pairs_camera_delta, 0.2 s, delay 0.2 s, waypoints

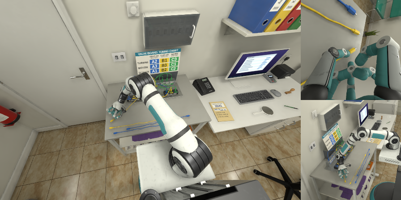R -313 142 949, -46 85 25, -87 -49 9, 27, tips 0 -17 146, 26 -8 108, 16 21 108, -12 17 146, 20 7 93. Base. Camera 1731, 0 -59 -81

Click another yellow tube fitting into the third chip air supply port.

position x=-17 y=+28 z=+4 rotation rx=-0.1 ry=-0.8 rz=-0.4 thumb thumb_x=+0 thumb_y=+0 thumb_z=+0 index index_x=+0 index_y=+0 index_z=+0 middle middle_x=+0 middle_y=+0 middle_z=+1 ring ring_x=+0 ring_y=+0 ring_z=+0 little little_x=+0 little_y=+0 little_z=+1 | base forward=+0 left=+0 turn_left=+0.0
